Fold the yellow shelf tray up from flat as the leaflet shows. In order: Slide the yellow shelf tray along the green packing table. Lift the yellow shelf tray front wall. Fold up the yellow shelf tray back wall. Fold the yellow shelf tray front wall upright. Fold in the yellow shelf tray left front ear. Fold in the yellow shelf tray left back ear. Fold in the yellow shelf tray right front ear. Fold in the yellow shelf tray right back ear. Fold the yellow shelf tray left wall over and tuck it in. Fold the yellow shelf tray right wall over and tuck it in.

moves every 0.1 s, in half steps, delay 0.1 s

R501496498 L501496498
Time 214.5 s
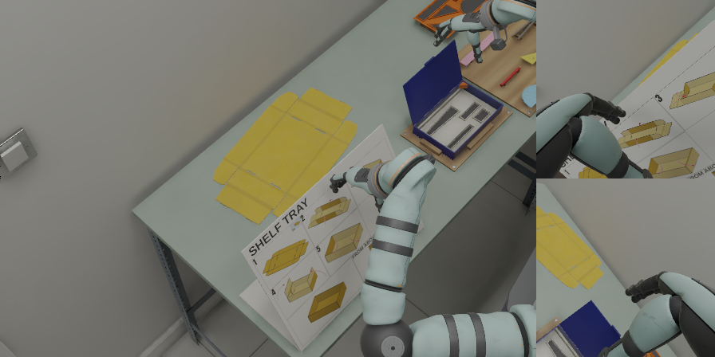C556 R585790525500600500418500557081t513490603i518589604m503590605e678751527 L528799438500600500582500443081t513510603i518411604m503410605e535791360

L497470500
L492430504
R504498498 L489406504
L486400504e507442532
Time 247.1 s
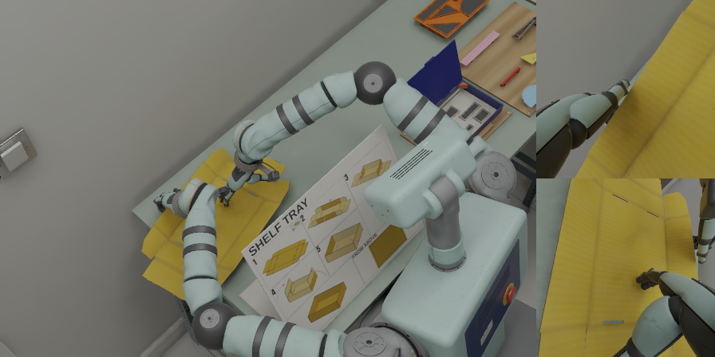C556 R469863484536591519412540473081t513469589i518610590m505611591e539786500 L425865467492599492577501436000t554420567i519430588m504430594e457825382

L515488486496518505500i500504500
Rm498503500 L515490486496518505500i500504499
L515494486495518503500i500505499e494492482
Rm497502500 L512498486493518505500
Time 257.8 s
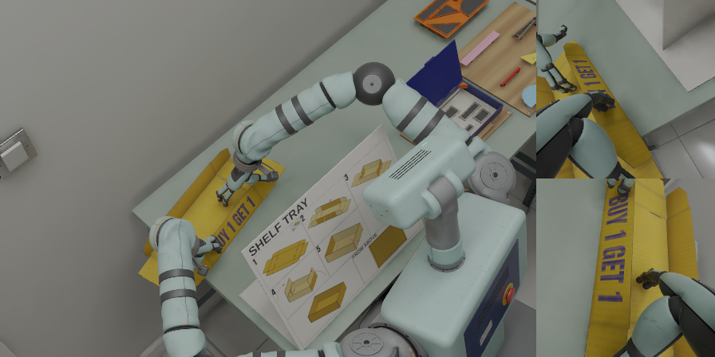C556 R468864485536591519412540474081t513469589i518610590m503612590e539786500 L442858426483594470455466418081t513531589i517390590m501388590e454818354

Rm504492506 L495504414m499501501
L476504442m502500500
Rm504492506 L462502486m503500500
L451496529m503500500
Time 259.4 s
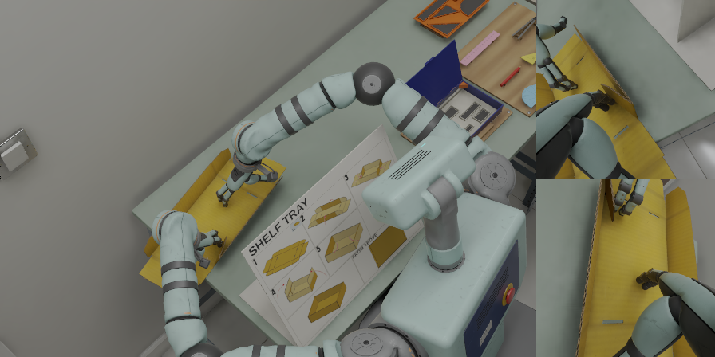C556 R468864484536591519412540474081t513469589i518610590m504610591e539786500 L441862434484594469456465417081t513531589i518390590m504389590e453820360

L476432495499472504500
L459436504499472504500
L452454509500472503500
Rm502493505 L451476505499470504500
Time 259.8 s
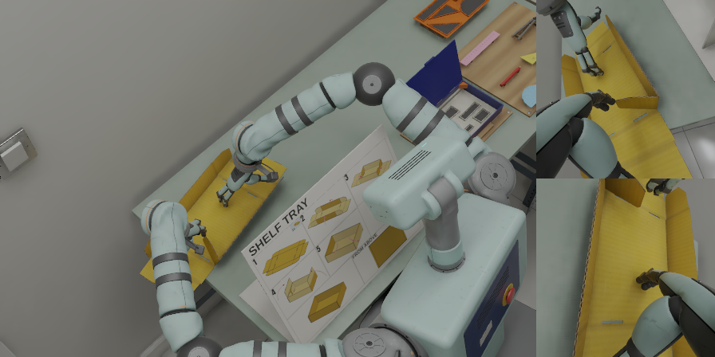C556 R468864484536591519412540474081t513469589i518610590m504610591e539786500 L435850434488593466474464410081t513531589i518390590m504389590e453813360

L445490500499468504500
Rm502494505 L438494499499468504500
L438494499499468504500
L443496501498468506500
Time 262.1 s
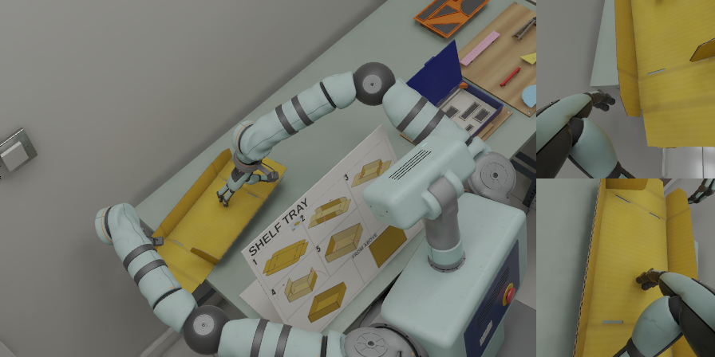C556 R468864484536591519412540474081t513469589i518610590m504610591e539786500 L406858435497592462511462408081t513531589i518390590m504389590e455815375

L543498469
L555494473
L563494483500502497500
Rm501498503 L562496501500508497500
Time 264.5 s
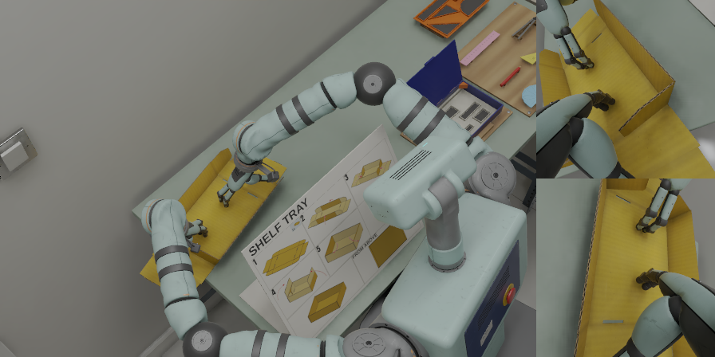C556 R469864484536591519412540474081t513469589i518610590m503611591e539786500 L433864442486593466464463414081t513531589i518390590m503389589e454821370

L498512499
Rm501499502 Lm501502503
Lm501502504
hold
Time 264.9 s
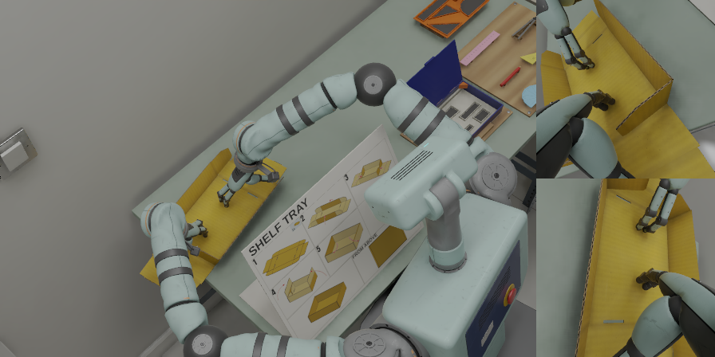C556 R469864484536591519412540474081t513469589i518610590m503611591e539787500 L433865442486594468464465413081t513531589i518390590m503389589e454822369

Rm501498502
R506512502 L501512498m500502504
R515512505 L510512501
R525510508 L519512503
R536510510m502496504e510490506 L530512508m503501503e502502510
R545510512m502492506 L540512508m504499502e501500511
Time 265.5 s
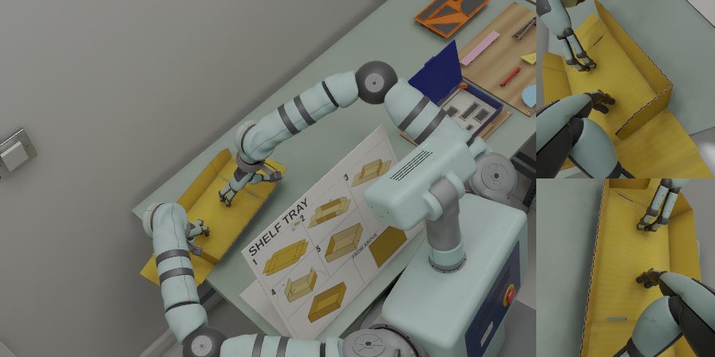C556 R471864485536591519412540474081t513469589i518610590m502616587e540786501 L435865442486594469465466413081t513531589i518390590m500392591e454822369

R542508513m502491506 L536512507m504499502e501498511
R531508511m502490507 L524514505m505498502
R518510507m502490507 L513514500
Rm501491506 Lm505499502
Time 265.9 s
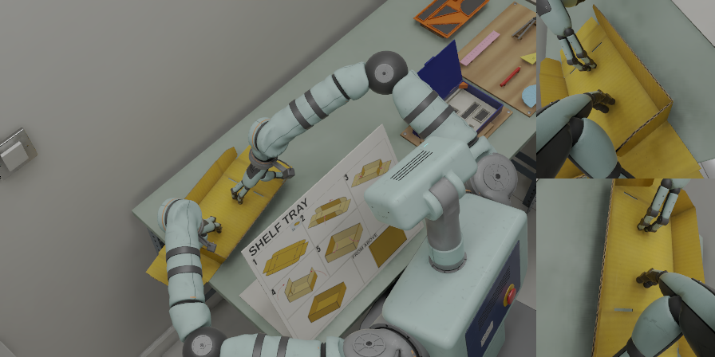C556 R478864486536591519412540474081t513469589i518610590m504613589e545782504 L442865444486594469465466413081t513531589i518390590m502390591e454821369

R506510502 L500514497
Lm503503503
R506508505m499495504 Lm502505504
R512484510499494492500m498496504 Lm502506504
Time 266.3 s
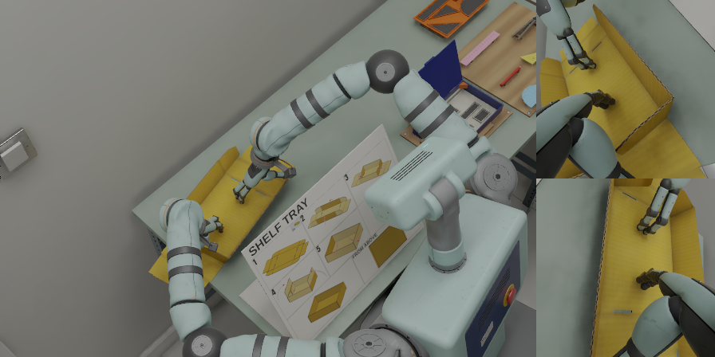C556 R478864486536591519412540473081t513469589i518610590m505609591e545782504 L442865444486594469464466413081t513531589i518390590m505385589e454821369

R521452518497486492500 Lm501507505
R536436523495482496500m499502499 Lm501507505
R552440529494480498500m500505497 Lm500507505
R565452529491480498500m500505496e564486536 Lm500508505
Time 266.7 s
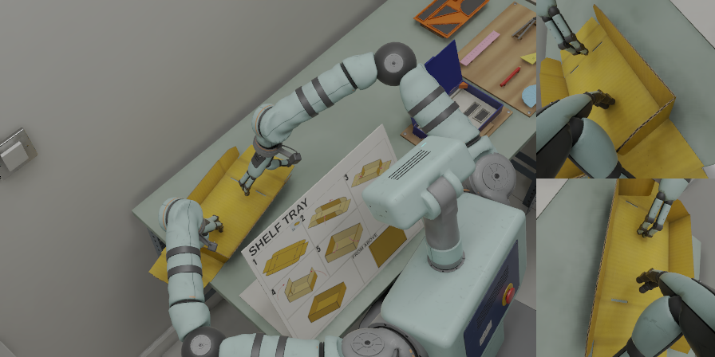C556 R483856490537591520416542465081t513469589i518610590m504605595e551779508 L442865445487594469464466413081t513531589i518390590m505386589e454821368

R573466523491480498500 Lm500508506
R578480517493480499500 Lm500509506
R580492511493480499500
R574512509491480498500 Lm500509506
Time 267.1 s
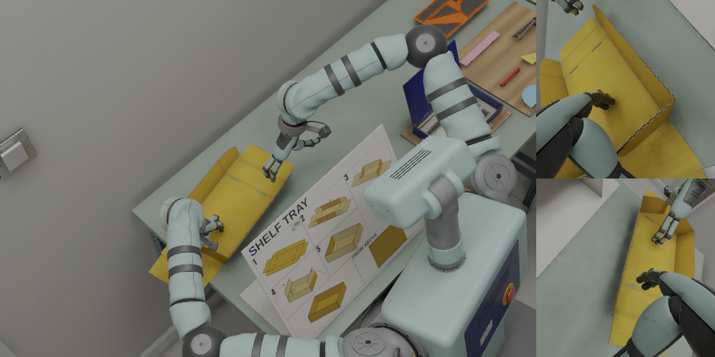C556 R498848496533592521423539450081t513469589i518610590m504610591e568777517 L443865445486594469464466413081t513531589i518390590m504387589e454821369

R563532507493482496500 Lm500510506
R534544506494488498500 Lm500510507
R502546507 Lm500510507
R468530522e466518500 Lm500510507
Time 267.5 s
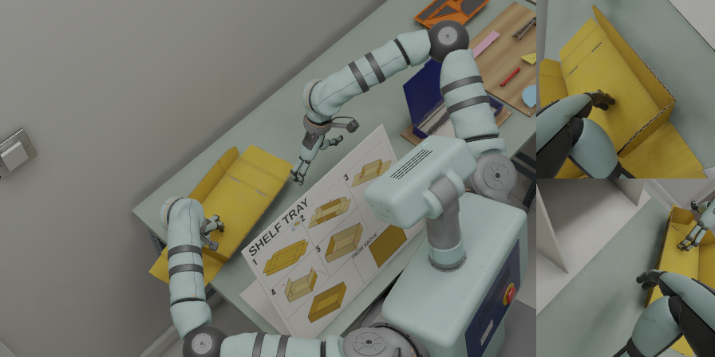C556 R511854497531593520430537439081t513469589i518610590m504610591e578781523 L443865445486594469464466413081t513531589i518390590m504388589e454821369

R439508540e447516491 Lm500511507
R426496537
R426494521
R430496498502502501500
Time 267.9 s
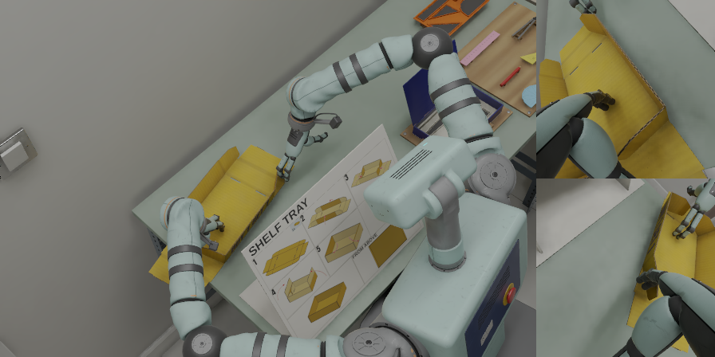C556 R500858504532593519431537438081t513469589i518610590m504610591e569785522 L443865445486594469464466413081t513531589i518390590m504388590e454821369

R437500478503504503500 Lm500512507
R451504465503504503500m499501500
R465508461503504503500
R479510460503504503500e469500481
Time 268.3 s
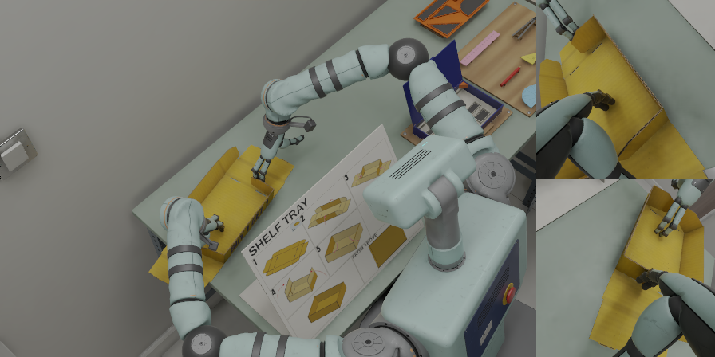C556 R486858501532593519429537440081t513469589i518610590m504610591e557788517 L443865445487594469464466413081t513531589i518390590m504388590e454821369

R488510458502504501500e476496482
R497508458502504501500m500499500e483496486 Lm500513507
R501508459502504501500e489494488
R506506466502506501500
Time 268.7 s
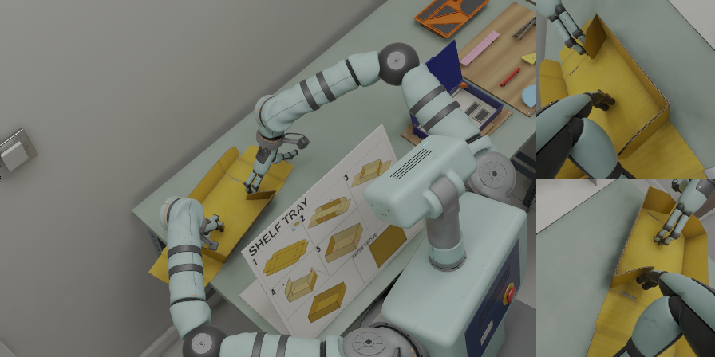C556 R483861493532593520427537443081t513469589i518610590m503611591e552787513 L443865445486594469464466413081t513531589i518390590m504388590e454821369

R508500472502506501500 L497512492
R501470496505508504500
R489434519506514508500 Lm500513507
R473434537508518509500
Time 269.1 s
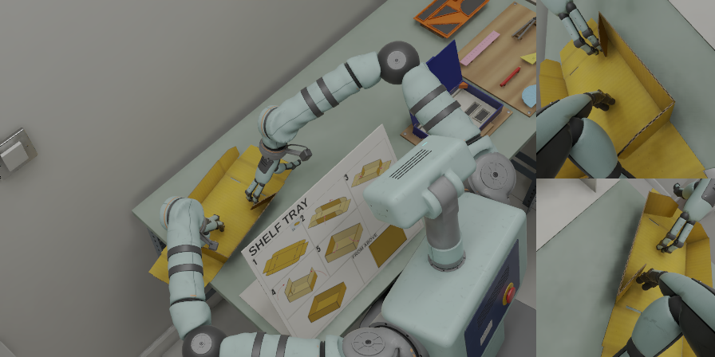C556 R484859488531593520423537448081t513469589i518610590m503610591e552783511 L443865445487594469464466413081t513531589i518390590m504389590e454821369

R461456548508518509500e492490488 Lm500514508
R455478564508520509500 Lm500512507
R455494577509520508500
R456502581509520511500
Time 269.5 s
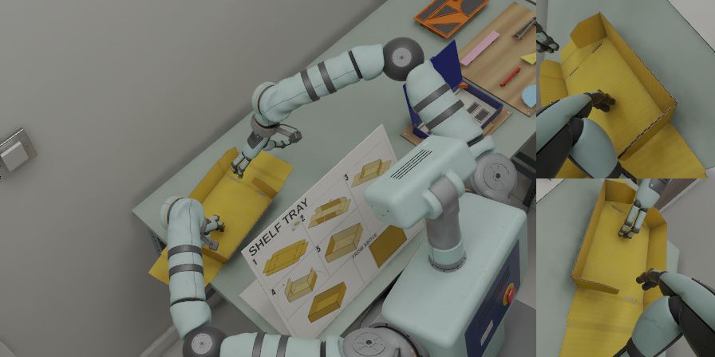C556 R476849499527594521414534462081t513469589i518610590m503610591e553780510 L443865445486594469464466413081t513531589i518390590m503390591e454821369

R458506580509520511500 Lm500511507
R463518574509514508500
R469536563506508505500
R487544536503504503500e482536500 Lm500510506
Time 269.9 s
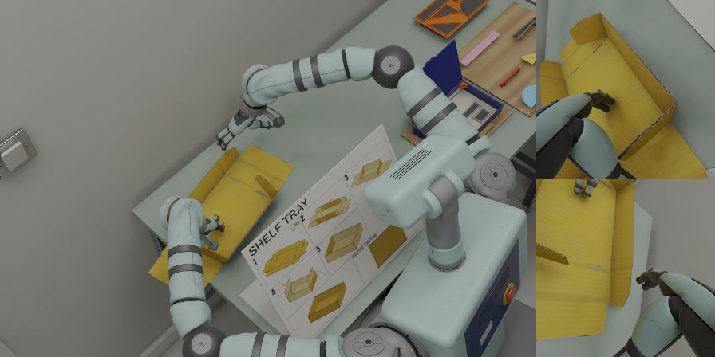C556 R467851517524594523408530476081t513469589i518610590m503610591e548787510 L443865445486594469464466413081t513531589i518390590m503390591e454821369

R506544508
R533528483502500501500
R556508466
R559496456 Lm499509505
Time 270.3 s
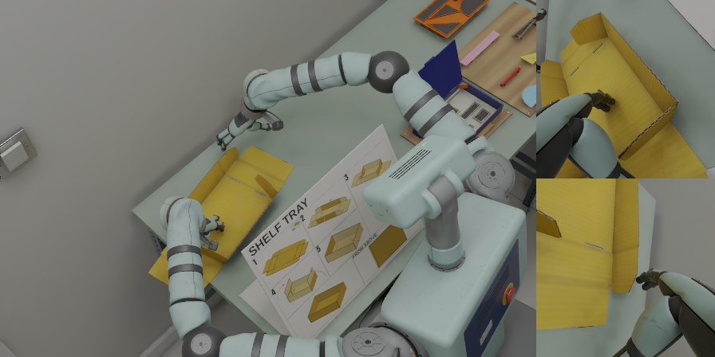C556 R467859521524594524407529478081t513469589i518610590m503610591e549789512 L443865445487594469464466413081t513531589i518390590m504390591e454821369

R552494449e528458498
R531496442e510466488
R512500434e490480481
R494506437498498496500e471494475 Lm500508505
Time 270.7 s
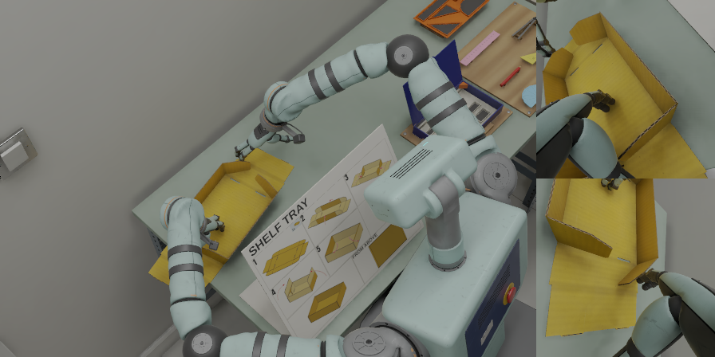C556 R479859510523594524406528478081t513469589i518610590m503610591e556780512 L443865445486594469464466413081t513531589i518390590m503390591e454821369

R477508444498498496500
R469510457498498496500
R465510467
R463508479498498499500
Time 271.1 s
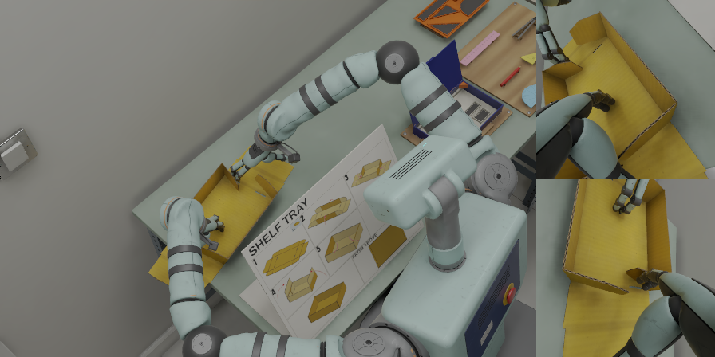C556 R475861498525594523408531477081t513469589i518610590m503610591e549779506 L443865445487594469464466413081t513531589i518390590m504390591e454821369

R466504487498498499500m501501500 Lm500508505
R473504495498498499500
R479502497498498499500
R487500500 Lm499507505
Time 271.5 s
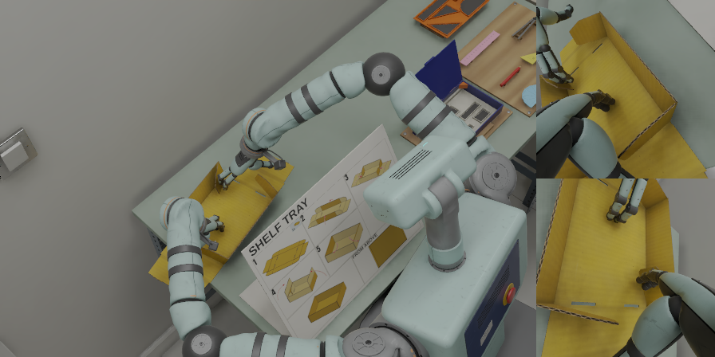C556 R468863494526594523408532476081t513469589i518610590m504611591e543784503 L443865445487594469464466413081t513531589i518390590m504390591e454821369

hold
R500498500500500500500
hold
Rt500501501i500499501m499499501
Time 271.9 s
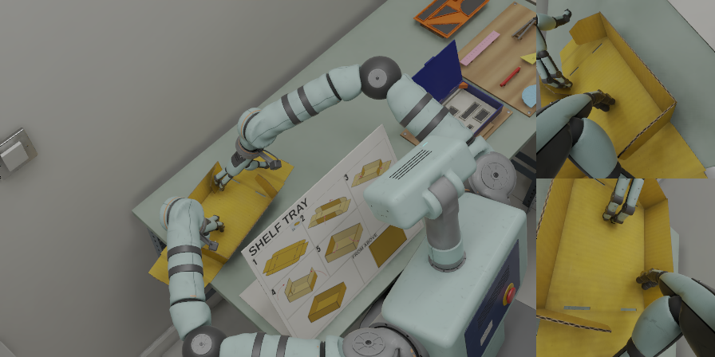C556 R466863494527594522409532475081t513469589i518610590m504611591e542785503 L443865445486594469464466413081t513531589i518390590m503390591e454821369

R502480501t500506505i500493505m499493505
R506452502t499511508i500488509m499488509
R512440489496502502500t499511508i500488509m500488509
R518442476490506505500i500489508m500488508e526464501
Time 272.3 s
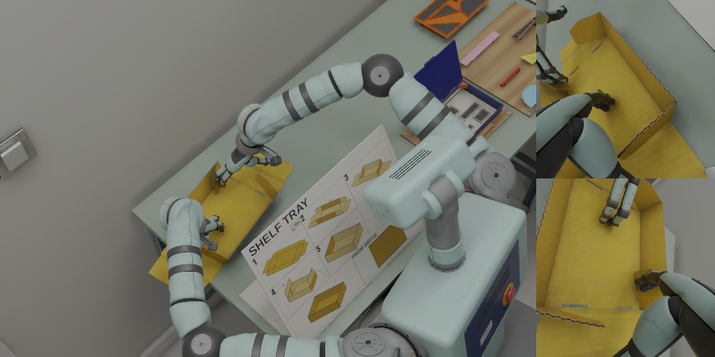C556 R467858495527594522409532475081t513473593i518604594m503605595e544783503 L443865445487594469464466413081t513531589i518390590m504390591e454821369

R519464463485510508500t500505503i500490506m500490506
R518492452481512510500t500503502i500494503m500495503
R517506446481512510500t500505502i500495502m500496502 Lm500507505
R517510443481512510500t500506503i500498501
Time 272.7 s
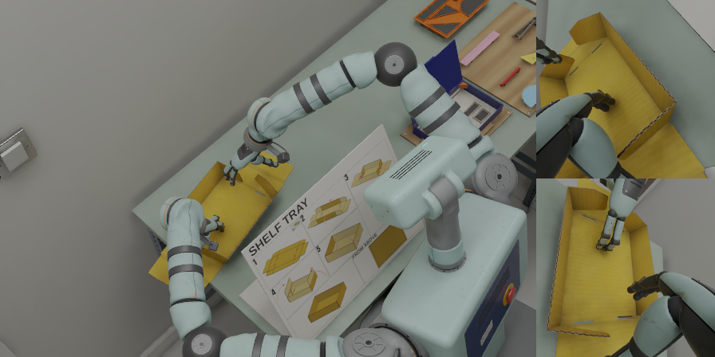C556 R471851487522597511405524478081t513482599i518592603m503593604e549776504 L443865445487594469464466413081t513531589i518390590m503389591e454821369

R517510443481512510500t500503501i500496502m500497501
R519510445481512510500t500494497i500501500m500499500
R514518459486510507500t500501501i500500501e496490489
R507530482t500508502i500496501m500497500e485504490
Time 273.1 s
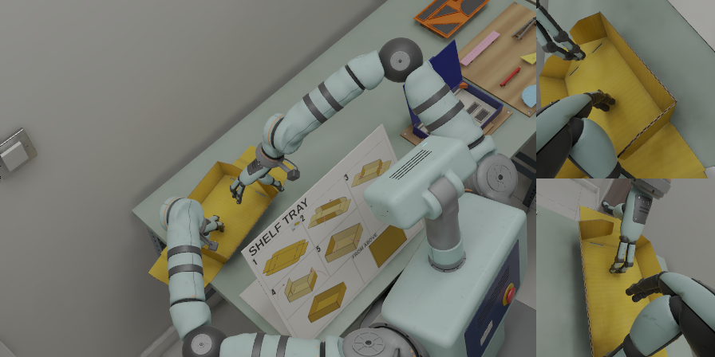C556 R474853474514599495402513485081t513486601i518589604m503590605e552773503 L443865445487594469464466413081t513531589i518390590m504390591e454821369

R502538494t500522505i499487503m500493501e481514494
R501540496t500502501i500501499m500501500e480516493
R501526496m500503500e484512494
Re494506500
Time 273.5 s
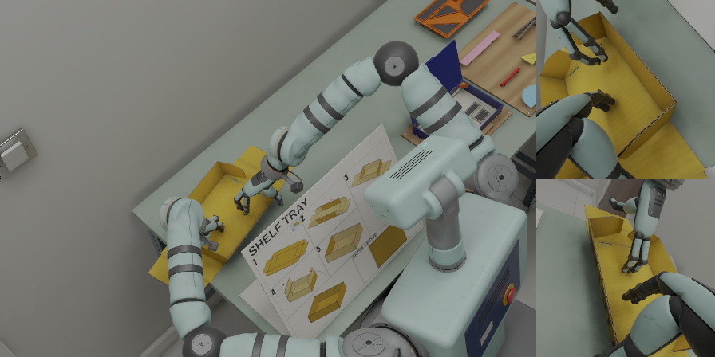C556 R475861471513599492402512486073t512497604i517579607m503586605e548773501 L443865445487594469464466413081t513531589i518390590m504390591e454821369

Lm499506505
hold
hold
R489504506
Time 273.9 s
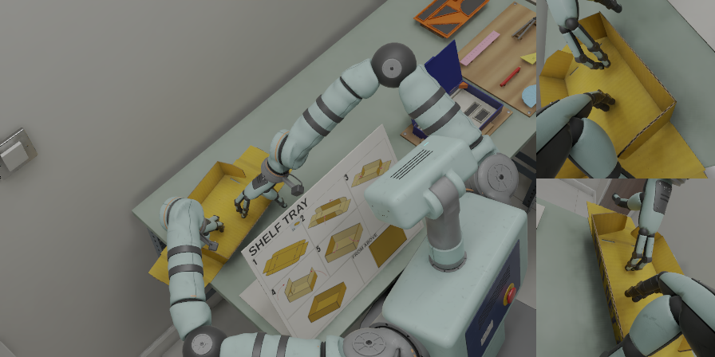C556 R475862471513599492402512486081t512488603i518587605m503590605e548773500 L443865445486594469464466413081t513531589i518390590m503389591e454821369

R474512512i500503499
R473514513
R480508511
R488508508 Lm499507505
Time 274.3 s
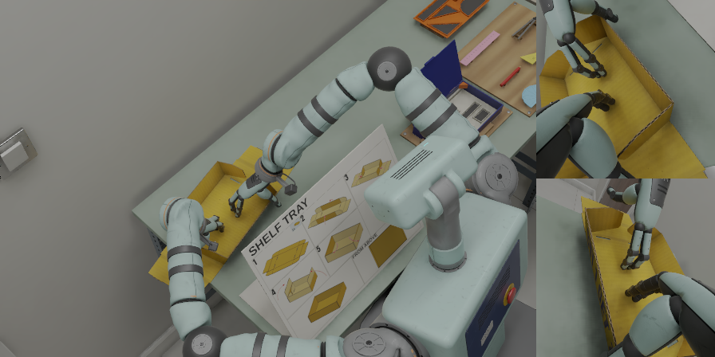C556 R471864473514599492402512486081t513487602i518588604m503590605e546778502 L443865445487594469464466413081t513531589i518390590m504389591e454821369

R495510503t500501501
R496512502 L491482495492494503500
R499516502t500502501 L481442497492484506500
R503516500 L462420504495478506500m500500499
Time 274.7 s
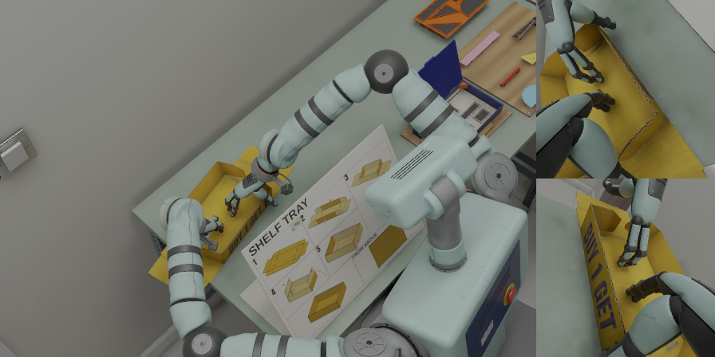C556 R469866474512599492402511486081t513487602i518590604m504588604e545780503 L442863444486594468465465413081t513531589i518390590m503393594e454820369

R506516500t500503501m499505501 L441424504498478506500m501495496
L425448517499478507500m501494496
Rm499505501 L416476536500478506500
Rm499506502 L429514539500482506500
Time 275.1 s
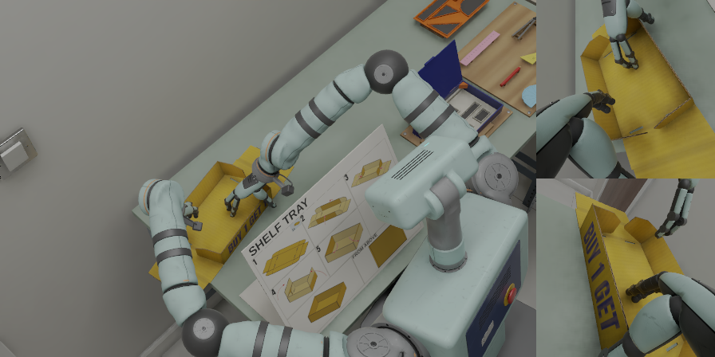C556 R469866474511599493401509486081t513490603i518590604m504588604e544780502 L430848446488593464482463409081t513531589i518390590m503391592e455811375

L451548529500488506500
Rt499499500m498508501 L482546508
L515526489500498503500
R503516500m498509500 L522510484
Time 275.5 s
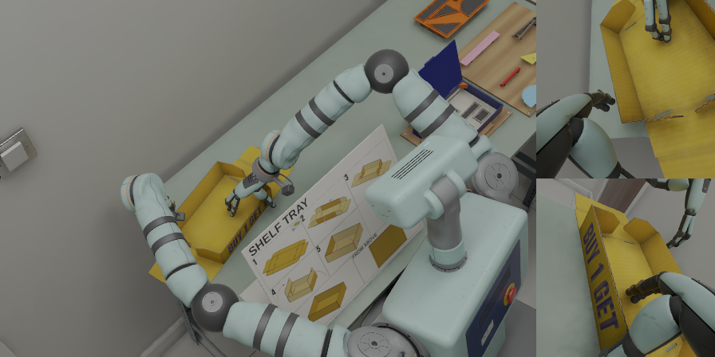C556 R469866474510599492401509486081t513490603i518590604m504587605e545780502 L420855452490592463492462408081t513531589i518390590m504389591e458813386

L513502491
Rm498510500 L505500497
Rm498511499
L480484483507508498500
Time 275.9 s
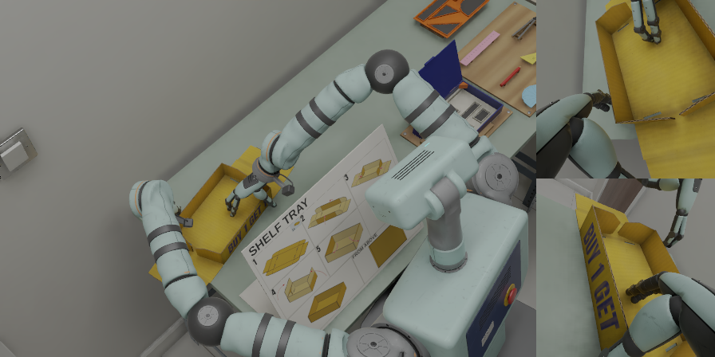C556 R469866474510599493401509486081t512488603i518590604m504588605e545780502 L423856449489592463493462408081t513531589i518390589m504389591e456814380

L456464456515516497500
Rm498512498 L458462429518518497500
L475476410518520497500
Rm498512498 L491494400518520497500
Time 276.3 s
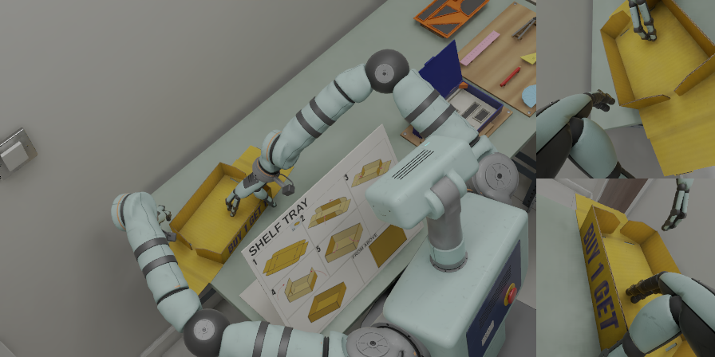C556 R469866474510599492401509486081t512489603i518590604m504588606e545780502 L417851443488595471485470406081t513531589i518390590m504389591e454814371

Rm498510498 L502510396518520497500
L507522400521522497500
Rm498505500 L507530406522522496500
Rm499503500 L496550422520522496500
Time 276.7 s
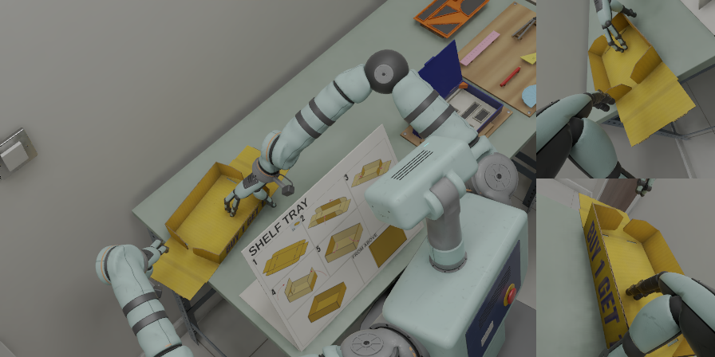C556 R469866474510599493401509486081t512489603i518590604m503596604e545780502 L416851419485598491468486406081t513531589i518390590m504389591e455819345

Rm499502501 L479576442517520496500e513538464
Rm500500501 L479594466511512496500e508544488
Rm500499501 L491600487504506498500
Rm500499501 L500588503
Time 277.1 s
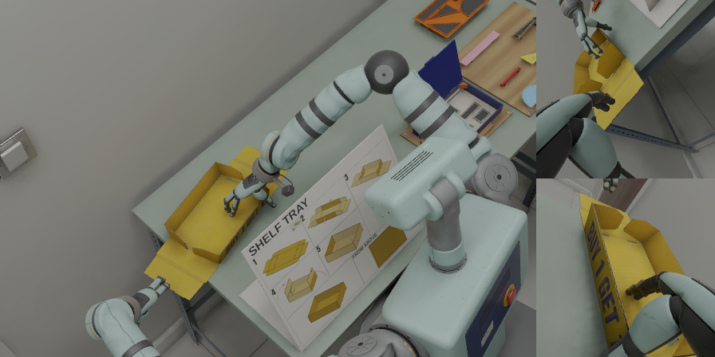C556 R469866474510599493401509486081t512489603i518590604m502596604e545780502 L413867406487599506455500411081t513531589i518390590m504389591e458828335

Rt501500500m500498501 L509570513
Rm500498501 L516544522
Rm500497502 L519522530
Rm500496502 L519506530
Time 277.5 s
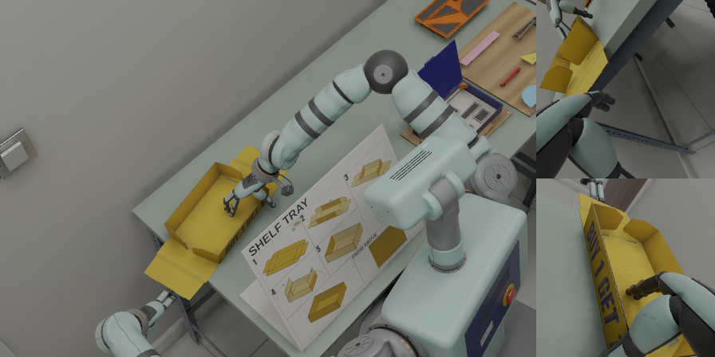C556 R468866474510599493401509486081t513489603i518590604m503595604e545780502 L415883408488599506454500411081t513531589i518390590m504389591e459836336

Rm500495502 L516492524
L511474518
Rm500494503 L508456509
Rm500493503 L505448507
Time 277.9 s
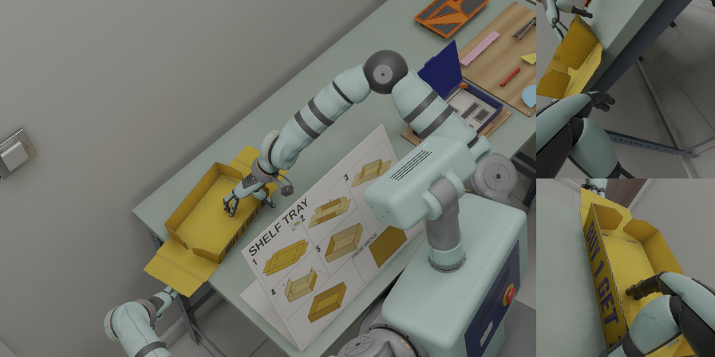C556 R468866474510599493401509486081t513488603i518590604m503594604e544780502 L418882413487599506454499411081t513531589i518390590m504389591e459836338

Rt499500500 L506446508
Rm501492503 L509448513
Rm501491503 L511452518m499499499
L508466515
